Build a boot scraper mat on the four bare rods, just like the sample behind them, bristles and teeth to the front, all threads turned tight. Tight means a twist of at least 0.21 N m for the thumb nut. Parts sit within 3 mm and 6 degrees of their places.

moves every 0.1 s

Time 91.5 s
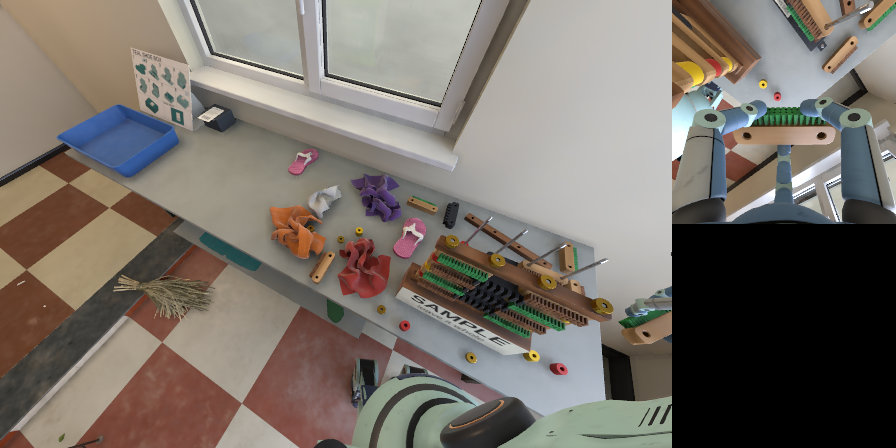C557 R653613272503600507599498485050t500469646i527514645m467519647e578509245

R495462497497465500500
R491468506497464500500i494503500
R488473514497464500500
R484479521497464501500
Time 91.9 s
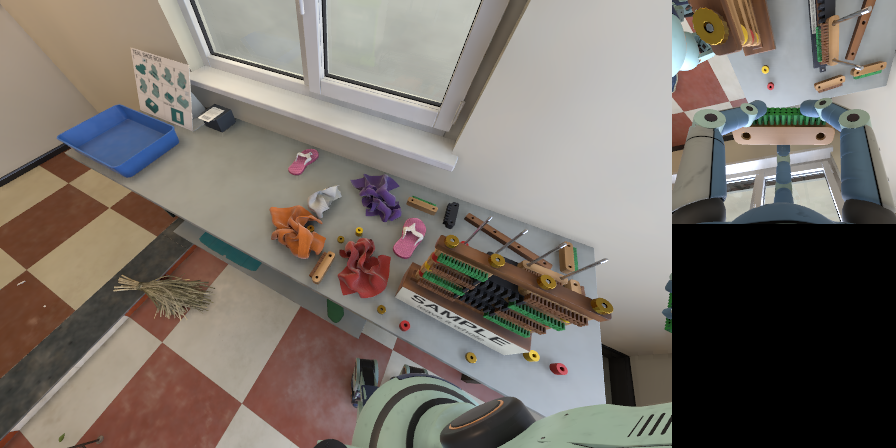C557 R649599274502600503592497539050t500469646i526514646m467518647e571507243

R481483526498465501500i496498499m512494497
R478486530498465501500
R477487532498465501500
R477489533499466502500
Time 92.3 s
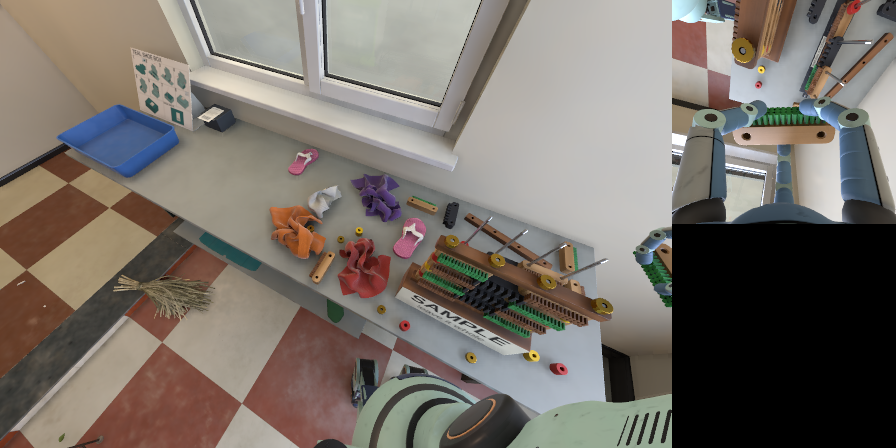C557 R640592286500600499559500581049t500469646i527513646m468519647e567507244

R478492534499466502500i494501498m510493497
R478498535499466503500
R477503536499467503500
R477509538500468503500i495502499
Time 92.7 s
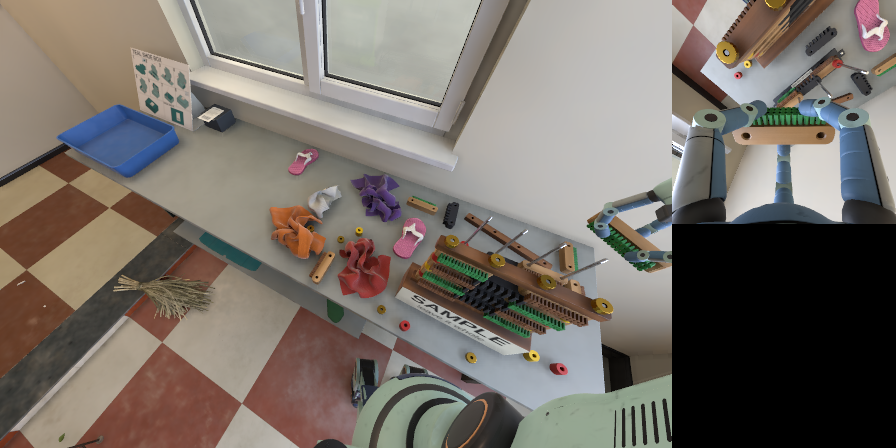C557 R630591302498600496511504599049t500469646i527512645m467518647e568508248

R477515539500468503500
R479520541500470502500
R481524543500472502500
R486525539500477503500
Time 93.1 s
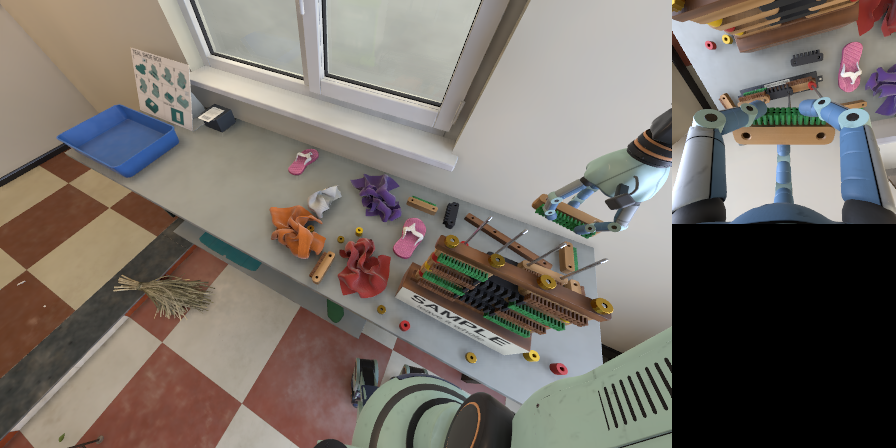C557 R620599320497600494465505594049t500469646i526513645m467518647e571512258

R490524534501483502500
R494518524501490501500i495503499m510492497
R497510514501495501500
R499505506
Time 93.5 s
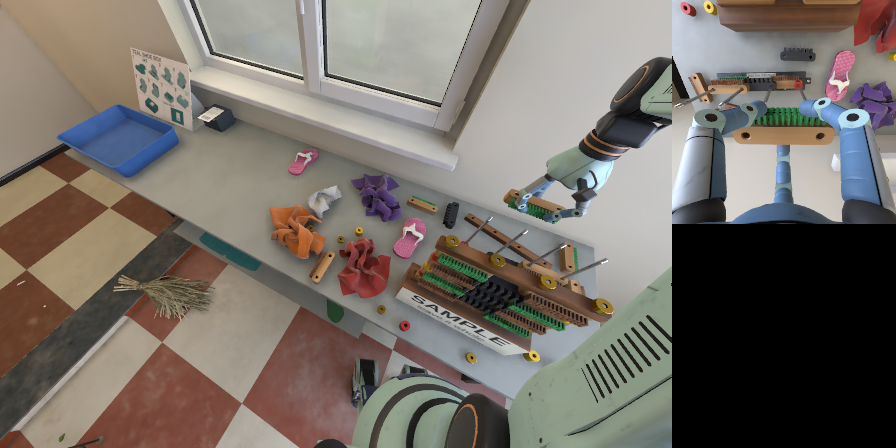C557 R617607330496600493449504586049t500469646i526513645m467518647e574516266

hold
Ri496499499m512495497
hold
R500502500
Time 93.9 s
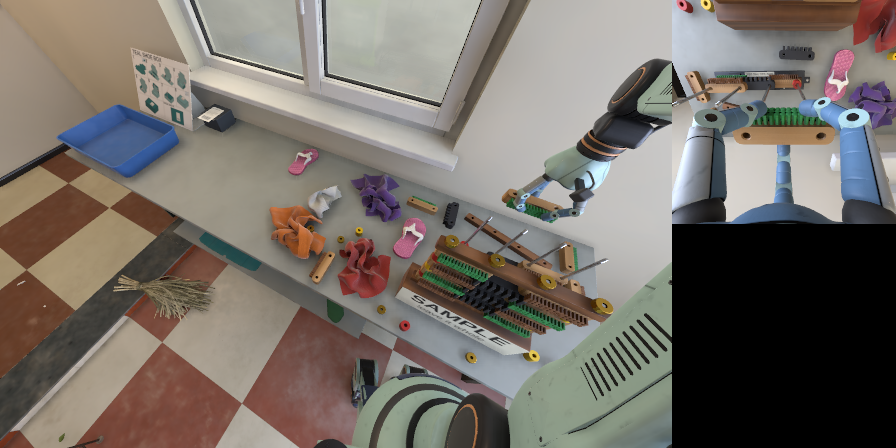C557 R617607331495600494448503586049t500469646i526512645m467519647e575516266

R499511500501499498500
R499522501501499497500t500503499i495501499m510492497
R498529501501499497500
R499530500
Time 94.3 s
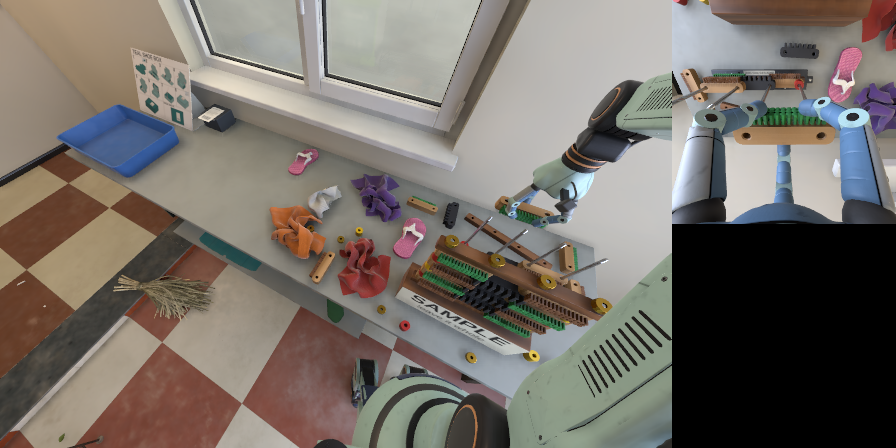C557 R616616332499600495447504585049t500469646i526512645m467519647e575517268

R500523500
R500516500i495502499
R500511499
R500507499
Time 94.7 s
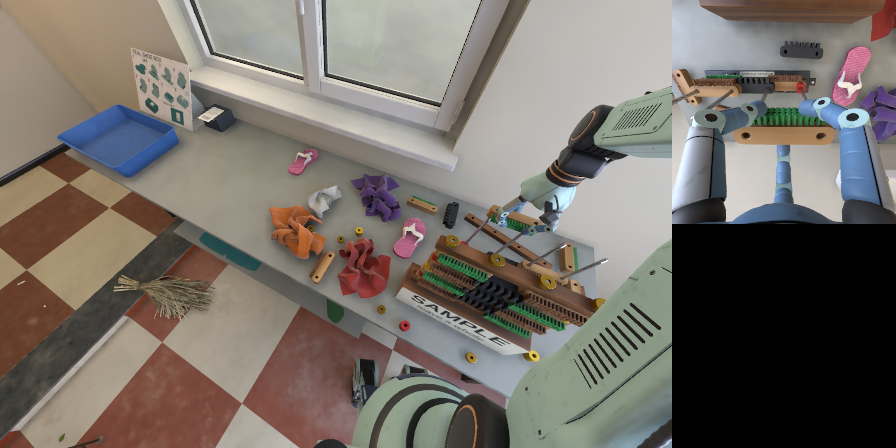C557 R616624332499600495447504585049t500469646i526513645m467518647e576519271

R499505499
R499504499
R500503501
R502503502
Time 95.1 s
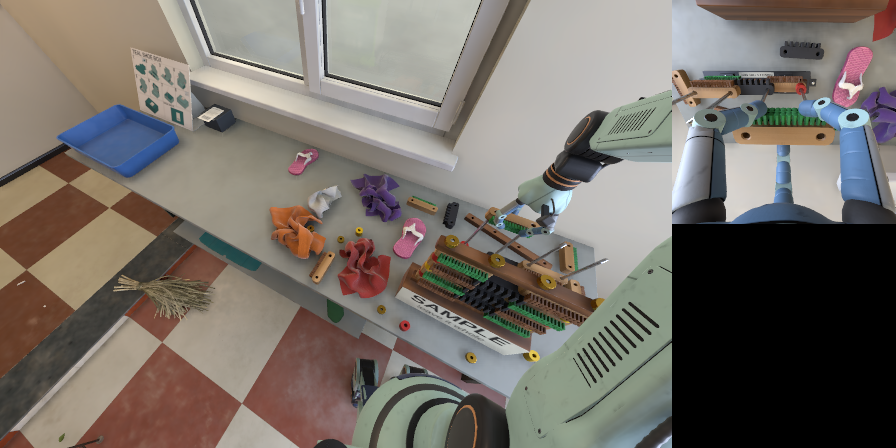C557 R616626331499600495447504585049t500469646i526513645m467518647e576520271

R501504501
R500505500
R499508499
R499512499501500499500
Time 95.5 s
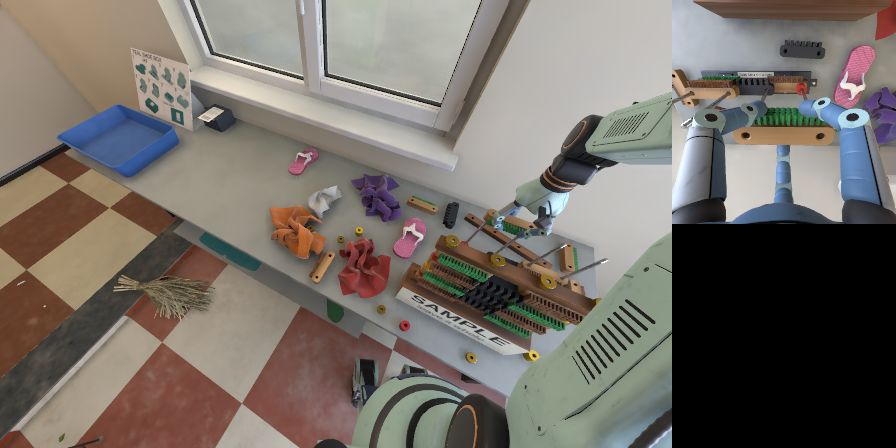C557 R616629332499600495447504585049t500469646i526513645m467518647e577520272

R500520499505500497500
R499528499509500495500i495503499m511492497
R499534498511500494500
R499537499511500494500
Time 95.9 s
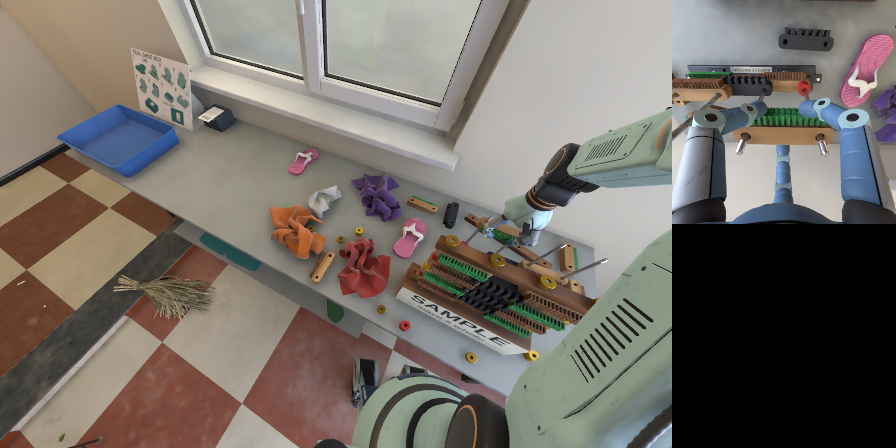C557 R616640332506600506448498585049t500469646i525513645m466518647e577521273

R500542499507500496500i497500500m512495497
R500545500
R500546500
R500544500
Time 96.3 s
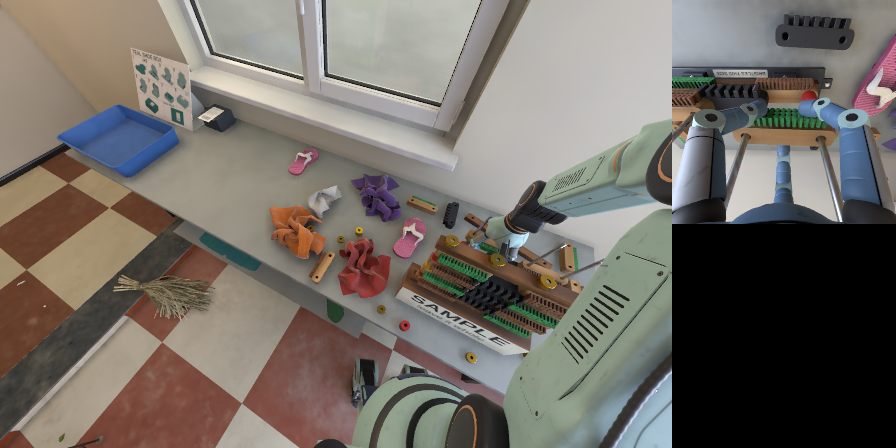C557 R617660332509599512448495585048t500470645i526513645m467518647e582528281

R499529500
R499513500501499500500
hold
R500501500t500502499m509495498
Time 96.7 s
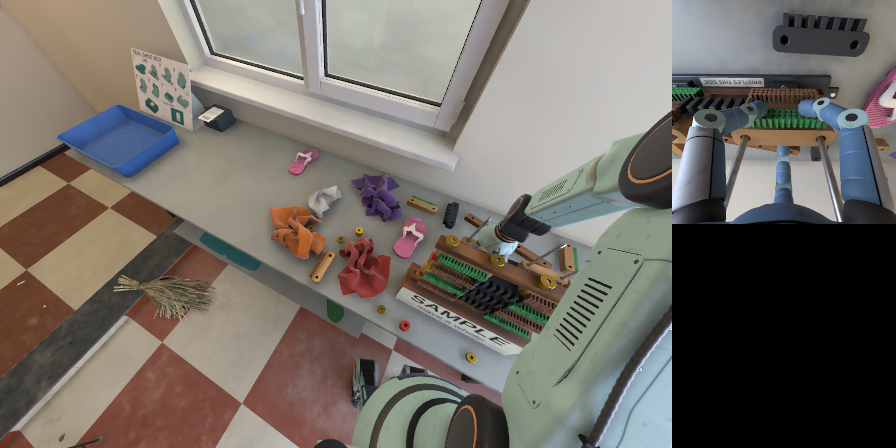C557 R617667332509599513447494585048t500470645i526512645m467518647e584533285

Rt500501500i499500500m503498500
Rt500499500i501501500m499501500
Rt500497500i503502500m498502500
Rt500495500i505503500m496502499
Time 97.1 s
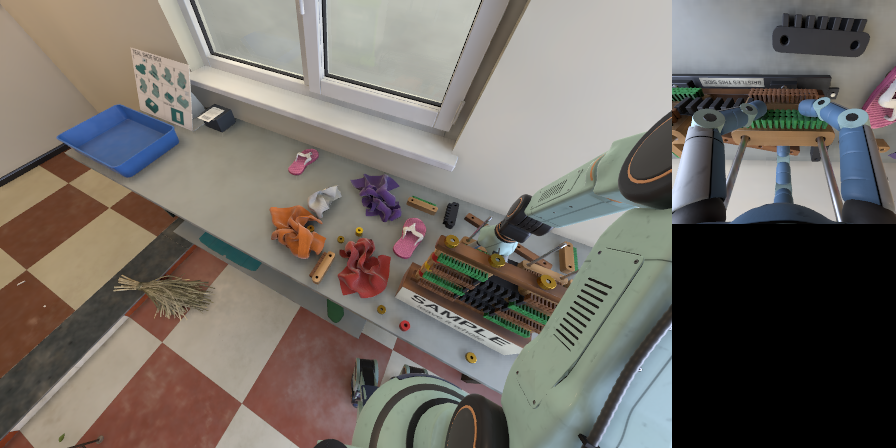C557 R616668332509599513447494585052t500468645i527513645m464520647e584533285

Rt500490501i509506501m495503500
Ri507506501m497502500
Ri505505501m502500500
hold
